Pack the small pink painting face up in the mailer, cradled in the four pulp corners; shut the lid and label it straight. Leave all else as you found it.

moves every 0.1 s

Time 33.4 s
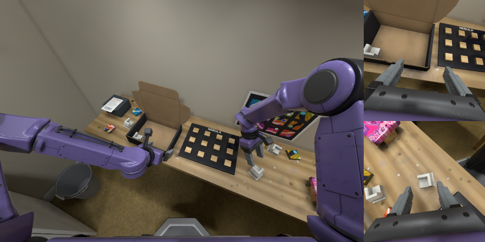C550 R584651319534582454419500441058e568536298 L477642330526573563592500462094e395552290 E500550

R501500500
hold
hold
R501506497
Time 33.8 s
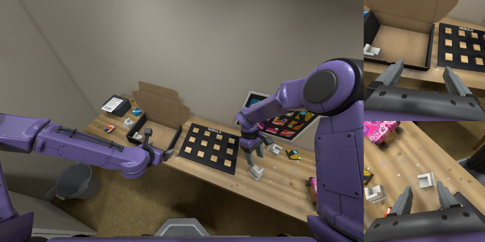C550 R584651319534582454419500441058e568536298 L477642330526573563592500462094e395552290 E500550

R503513494
R506523489
R508529486
R508528486
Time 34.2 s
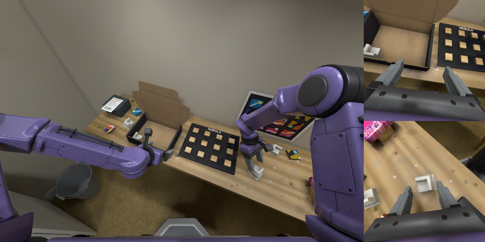C550 R586658316534582454419500441058e569539300 L477642330526573563592500462094e395552290 E500550

R506523488
R505516491
R504512494
R503507496
